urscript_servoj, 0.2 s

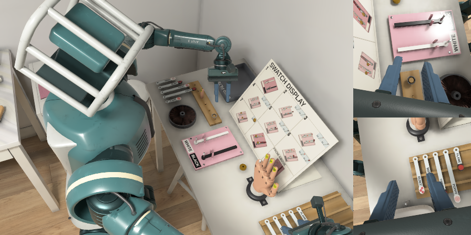R joints 86 46 -102 65 -52 74 -92, 535 -251 973, -12 52 -84, 98 22 0, 44. L joints 42 59 -46 88 -79 82 -80, 452 288 947, -6 -55 -83, -99 13 -2, 31. Torso joints 468. Base. Camera 147 -567 1930, 9 62 -78, 99 -14 0
servoj([1.5046, 0.7995, -1.7866, 1.1416, -0.9139, 1.2930, -1.6101]) # right
rq_move(154) # right
servoj([0.7393, 1.0338, -0.7982, 1.5422, -1.3851, 1.4388, -1.3921]) # left
rq_move(183) # left
set_torso([0.468])
set_base([0.000, 0.000, 0.0000])

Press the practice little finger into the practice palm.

servoj([0.6821, 1.1023, -0.7794, 1.4620, -1.3404, 1.4501, -1.5502]) # left
set_base([0.000, 0.000, 0.0001])
